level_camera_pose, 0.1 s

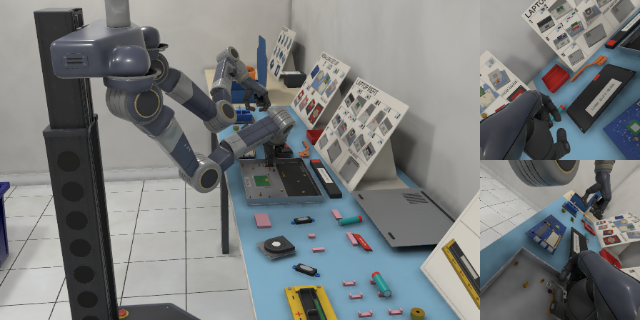R 94 601 1535, -1 99 14, -7 -14 99, 5, tips 18 32 107, 18 61 108, 6 44 74, -10 40 66, -22 39 59. L 65 509 1839, 0 100 -1, -100 0 8, 4, tips 18 -33 106, 19 -61 108, 6 -43 74, -10 -40 66, -22 -39 60. Base. Camera 620, 0 36 93, 100 0 0
R524650634499599514493486599005t500500500i500500500m500500500r500500500l500500500 L516627710500600499400500508004t500500500i500500500m500500500r500500500l500500500 B500500500

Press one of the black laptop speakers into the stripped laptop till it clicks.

R524650634499599514493486599000t500504500i500494500 Lr500499499
